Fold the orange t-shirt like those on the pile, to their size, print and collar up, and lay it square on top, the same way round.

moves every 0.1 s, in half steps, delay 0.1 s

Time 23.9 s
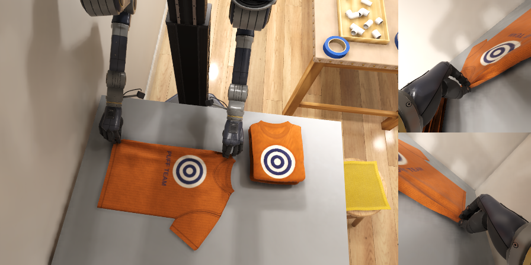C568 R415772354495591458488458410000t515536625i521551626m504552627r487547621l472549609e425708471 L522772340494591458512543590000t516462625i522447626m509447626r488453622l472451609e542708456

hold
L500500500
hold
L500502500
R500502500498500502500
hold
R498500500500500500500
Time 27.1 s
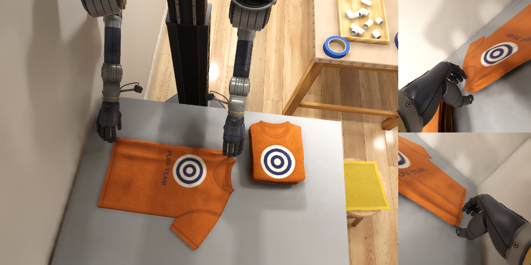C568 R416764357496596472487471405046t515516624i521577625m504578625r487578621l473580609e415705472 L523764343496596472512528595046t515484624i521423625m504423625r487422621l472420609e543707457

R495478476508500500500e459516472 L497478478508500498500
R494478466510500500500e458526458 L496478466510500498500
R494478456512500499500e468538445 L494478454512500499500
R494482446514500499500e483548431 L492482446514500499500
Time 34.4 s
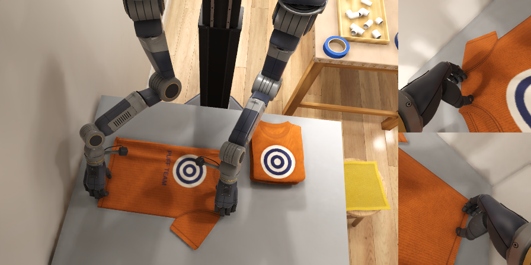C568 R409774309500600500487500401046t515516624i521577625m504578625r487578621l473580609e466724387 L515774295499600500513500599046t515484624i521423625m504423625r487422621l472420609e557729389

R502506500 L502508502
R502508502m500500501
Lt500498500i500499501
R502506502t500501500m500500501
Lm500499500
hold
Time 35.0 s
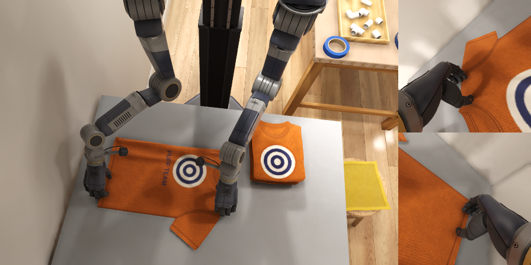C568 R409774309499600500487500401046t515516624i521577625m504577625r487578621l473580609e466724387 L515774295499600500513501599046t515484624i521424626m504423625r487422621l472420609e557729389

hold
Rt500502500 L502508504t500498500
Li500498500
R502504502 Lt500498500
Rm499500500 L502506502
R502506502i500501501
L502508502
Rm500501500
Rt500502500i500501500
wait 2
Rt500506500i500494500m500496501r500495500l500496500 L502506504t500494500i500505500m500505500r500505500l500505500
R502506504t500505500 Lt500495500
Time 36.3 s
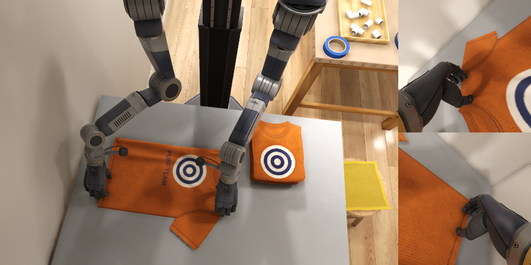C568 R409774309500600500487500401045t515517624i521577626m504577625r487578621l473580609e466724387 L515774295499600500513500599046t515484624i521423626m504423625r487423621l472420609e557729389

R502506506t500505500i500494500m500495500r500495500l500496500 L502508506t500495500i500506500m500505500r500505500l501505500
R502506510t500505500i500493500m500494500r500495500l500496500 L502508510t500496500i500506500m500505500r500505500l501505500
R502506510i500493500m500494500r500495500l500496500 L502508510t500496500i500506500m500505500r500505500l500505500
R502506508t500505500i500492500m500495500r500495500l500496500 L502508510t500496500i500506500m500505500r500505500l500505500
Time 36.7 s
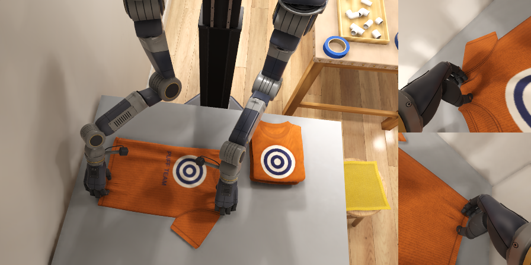C568 R409774310499600499487499401033t515522625i521569626m504571625r487571621l473574609e466725388 L515774295499600500513501599034t515479624i521429626m504429625r487430621l473428609e558729390

R502506508t500505500i500492499m500494500r500495500l500496500 L502508510t500496500i500506500m500505500r500504500l500505500
R502506510t500505500i500492499m500495500r500495500l500495500 L502508510t500496500i500506500m500505500r500504500l500505500
R502508510t500506500i500493500m500495500r500495500l500495500 L502508510t500495500i500507500m500505500r500504500l500505500
R502506508t500506500i500495500m500495500r500495500l500495500 L504510510t500495500i500507499m500505500r500504500l500505500
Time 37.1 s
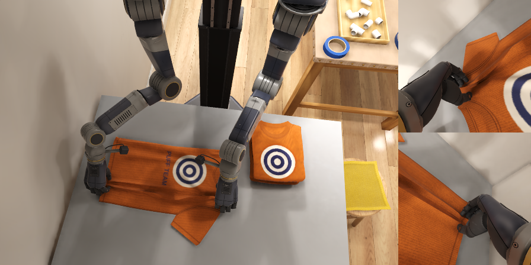C568 R410774311500600500487499401020t515527625i521560625m504563625r487564621l473569609e467725389 L515774296499600499513501599024t515474624i521436626m504435625r487435621l472434609e558729391

R502506508t500506500i500494500m500495500r500495500l500495500 L504510510t500495500i500507499m500505500r500504500l500505500
R502508508t500506499i500493499m500495500r500495500l500495500 L502508510t500495500i500506500m500505500r500505500l500505500
R502508508t500507499i500493499m500495500r500495500l500495500 L502508508t500495500i500505500m500505500r500505500l500506500
R502506508i500493499m500495500r500495500l500495500 L502508508t500495500i500505500m500505500r500505500l500506500
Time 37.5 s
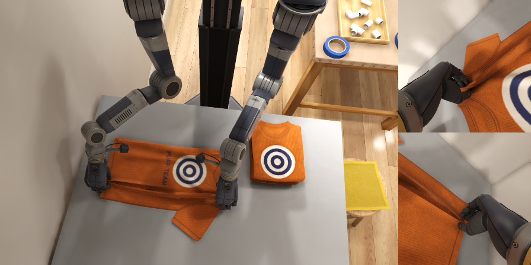C568 R410774312500600500487500401009t515532625i521554626m504557625r487558622l472562609e467725390 L515774298499600500513500599012t515469624i521443626m504442625r487441621l472440609e559729392

R502506508t500505500m500495500r500495500l500494500 L504508508t500494500i500506500m500505500r500505500l500506500
R502506508t500505500i500494499m500495500r500495500l500494500 L504510508t500494500i500506500m500505500r500505500l500506500
R500506508t500506500i500498499m500495500r500495500l500494500 L504510508t500494500i500507499m500505500r500505500l500506500
R500508508t500504499m500494499r500495500l500494500 L504508508t500498499m500506499r500505500
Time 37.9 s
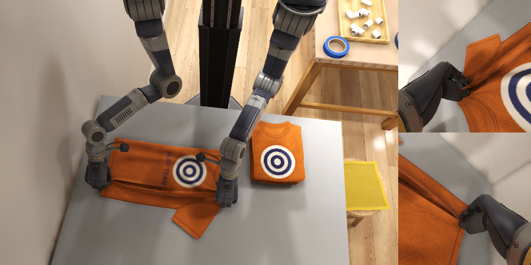C568 R410774313500600499487499401002t515534625i521550626m504552626r487552622l472555609e467726391 L516774298499600499513501599003t515465625i521448626m504447626r487447622l472448610e559729392

Rt501515495i499492497m501496498r500496500l500495500 Li499503499m500506499r500505500
Rt504532486i498483492m501491495 Lt501483495i499509497m500505498
Rt507546475i497475487m501487493 L502508506t504465486i498517492m501508495
R502506504t507548472i497474486m501486492 Lt507452474i497525487m501511493
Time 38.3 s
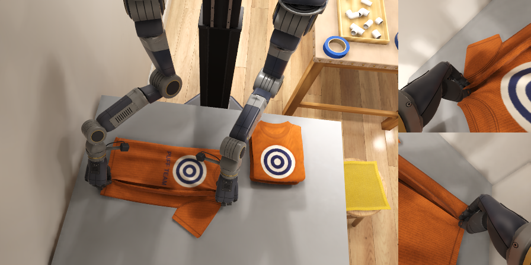C568 R410774313500600499487499401000t515535625i521550625m504552626r487547622l472549610e467726391 L516774299499600500513500599001t515466625i521450626m503450626r487452622l472451609e559729393

R502506504 Lt507452472i497526486m502513492
hold
Li497528485
Ri496473485m500484491
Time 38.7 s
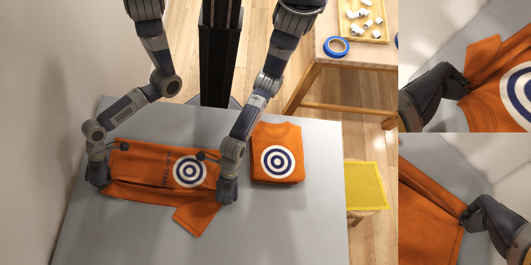C568 R410774313500600500487499401000t515537625i521550625m505552626r487547622l472549610e467726392 L516774299499600500513500599000t514463625i521449626m501449626r487453622l472451609e559729393

hold
Rt507547472
R500506504 L502504502
R500502504 L504502504t508453472m504514493
R500498506 L504496504
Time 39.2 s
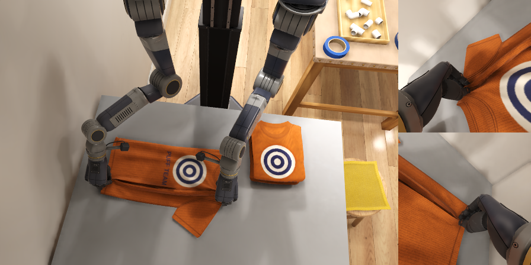C568 R410774313500600500487500401000t515537625i522550626m503552626r487547622l472549610e467726392 L516774299500600500513500599000t514463625i521449626m501449626r487453622l472451609e559729393

R502492508 L502490506m504515492
R502484510 L502484510
R501478514m502487493 L503478514
R503476518 L503476518
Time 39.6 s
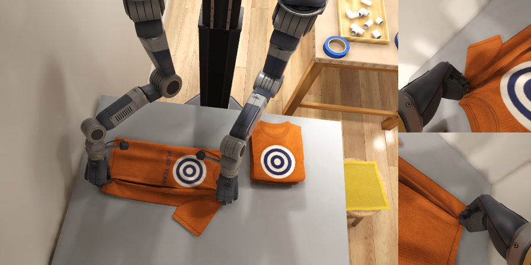C568 R410771314500600500487500401000t516540624i522551626m503548625r487547622l472549610e467726393 L516771300500600500513500599000t514463625i521449626m502448626r487453622l472451609e560729394

R503474522 L503474522
R503472524t506545472 L503472524
R505470524502500500500 L503472524502500500500
R505470524 L505472524
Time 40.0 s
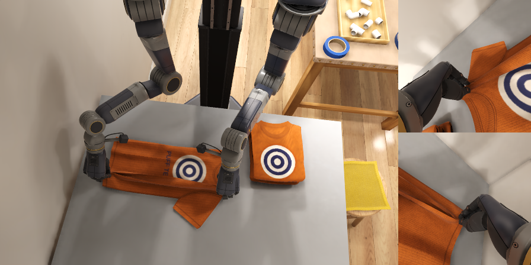C568 R411765319500600500487500401000t516540624i522551626m503547625r487547622l472549610e467727397 L517766305500600500513500599000t514463625i521449626m502448626r487453622l472451609e561730397

R505472526502500498500 L505470526502500500500
R505472526 L503472526504500500500
R503472526502500500500 L503472526
R503472526 L505472526502500498500
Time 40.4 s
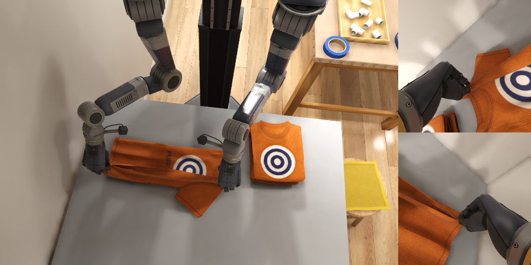C568 R411759325500600501487501401000t516540624i522552626m503547625r487547622l472549610e466728400 L517759310499600502513498599000t514463625i521449626m502448626r487453622l472451609e563730399

R505472526502500500500 L505472528
R505472528 L505472528502500500500
R505472528502500500500 L505474526
R503472526 L503474526
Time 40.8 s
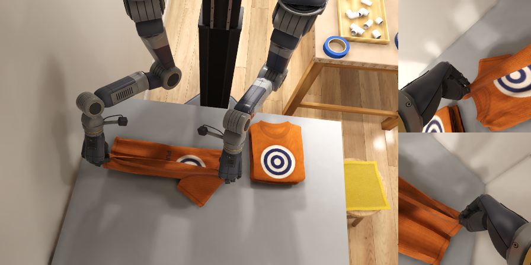C568 R412753330500600503487503401000t516540624i522552626m503547625r487547622l472549610e465729403 L518753316500600503513497599000t514463625i521449626m502448626r487453622l472451609e564730401

R503472528 L503472528502500500500
R505474528502500498500 L505472528
R505474528 L505474528
R505474528502498500500 L505476528502500498500
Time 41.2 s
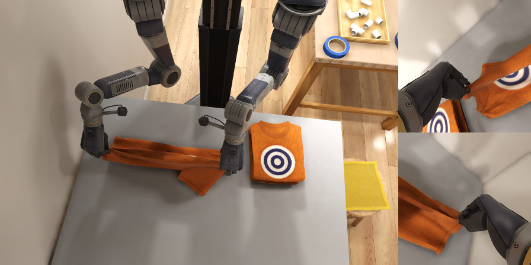C568 R413747336501600504487504401000t516540624i522552626m503547625r487547622l472549610e465729405 L519747322500600504513496599000t514463625i521449626m502448626r487453622l472451609e565730403

R505474530 L505474528
R505474530502500500500 L505474530502500500500
R503476530 L505476530
R503476530502500500500 L505476530502500500500
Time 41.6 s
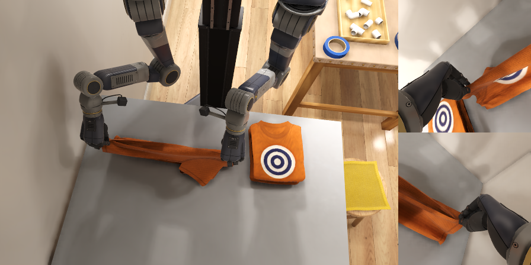C568 R414741343500600505487505401000t516540624i522552626m503547625r487547622l472549610e464729407 L520742329500600505513495599000t514463625i521449626m502448626r487453622l472451609e566730404

R505476532 L505476532
R505478532502500498500 L505478532502500500500
R505480532 L505480530504500500500
R505480530502500500500 L505482530
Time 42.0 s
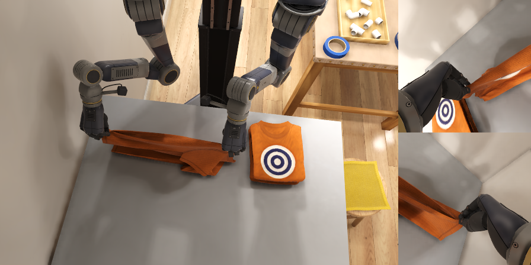C568 R414737349501600506487506401000t516540624i522552626m503547625r487547622l472549610e464729407 L521737335500600506513494599000t514463625i521449626m502448626r487453622l472451609e567729405

R505484528504500500500 L505484528
R505486524 L505486524502500498500
R505488520 L503490520
R503492516 L503492516502500500500
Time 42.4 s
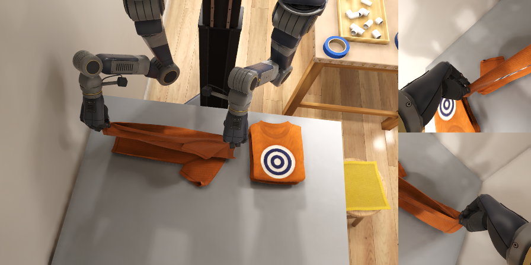C568 R415733355501600508487508401000t516540624i522552626m503547625r487547622l472549610e464729408 L521733341501600508513492599000t514463625i521449626m502448626r487453622l472451609e568729405

R501494514 L503494514
R502496510502500500500 L502494510
R502498506
L502500504
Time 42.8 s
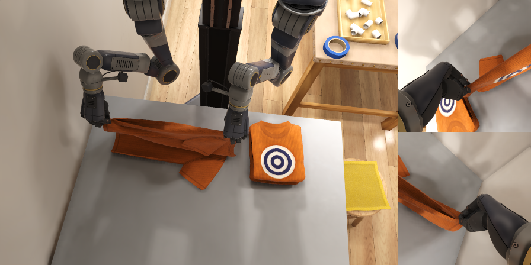C568 R416732357501600509487509401000t516540624i522552626m503547625r487547622l472549610e464729408 L522732343501600509513491599000t514463625i521449626m502448626r487453622l472451609e568729405

R500498502
hold
L500498502
hold
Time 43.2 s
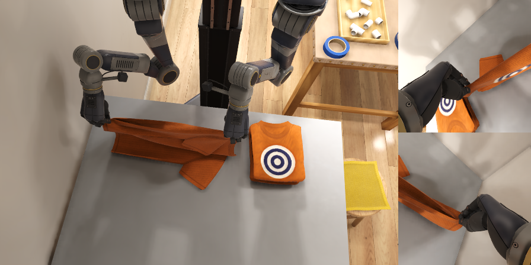C568 R416732357501600509487509401000t516540624i522552626m503547625r487547622l472549610e464729407 L522732343501600509513491599000t514463625i521449626m502448626r487453622l472451609e568729406

hold
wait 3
Li496529485
hold
hold
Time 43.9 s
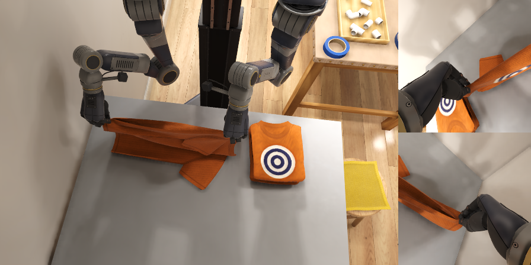C568 R416732357501600509487509401000t516540624i522552626m503547625r487547622l472549610e464729407 L522732343501600509513491599000t515463625i522449626m502448626r487453622l472451609e568729405

L500500500t507452472m503516492
R500500498 L500500496
R500500494 L500498492t507452471
R501500488e505498480 L500498490m501516491
R499500484 L499500486
